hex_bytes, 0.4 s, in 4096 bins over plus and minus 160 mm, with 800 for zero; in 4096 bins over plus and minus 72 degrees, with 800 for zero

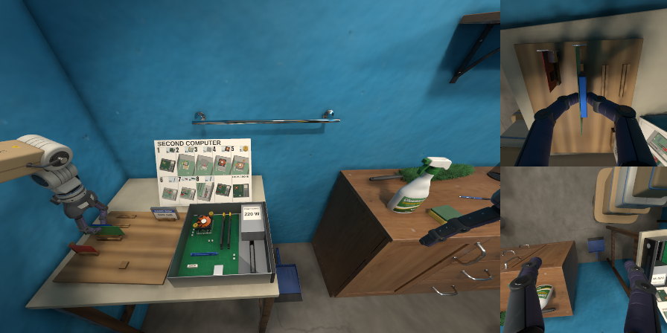R 393 284 149, 0 100 0, -99 0 11, 126, tips 0 -74 146, 0 74 147. L -527 522 342, 0 100 -2, 2 2 100, 5, tips 0 10 145, 0 -12 146. Base. Camera 1394, 0 61 80, 100 0 0

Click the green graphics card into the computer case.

8008008008008008000008008008008008008006A47B44F580680F7FFFFF800800800800800800800800800
